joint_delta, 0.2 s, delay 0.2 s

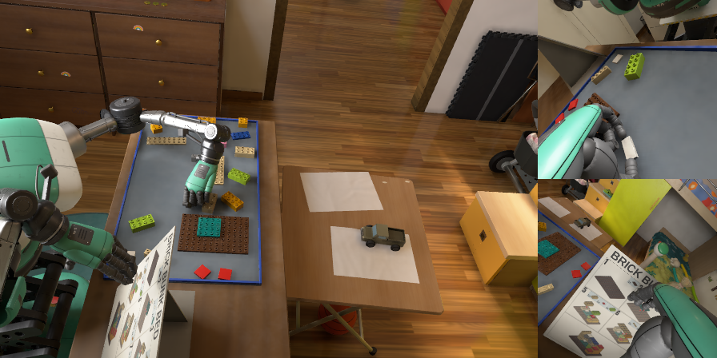R joints 159 62 -68 119 -75 112 -120, 423 -206 1033, 0 0 -100, 100 0 0, 96, tips 15 -12 123, 21 106 124, 4 106 125, -13 107 122, -28 104 102. L joints 115 52 -73 86 123 -96 -74, 572 196 784, 0 0 -100, 40 92 0, 18, tips 17 -23 106, 17 -70 108, 7 -43 74, -10 -40 66, -21 -39 59. Torso joints 26. Base. Camera 648 -717 1821, 10 70 -71, 99 -3 11

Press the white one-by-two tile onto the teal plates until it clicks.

R500500500500500500500500 L500500500499500500500493t500496500i500507500m500500500r500500500l500500499 B500500500
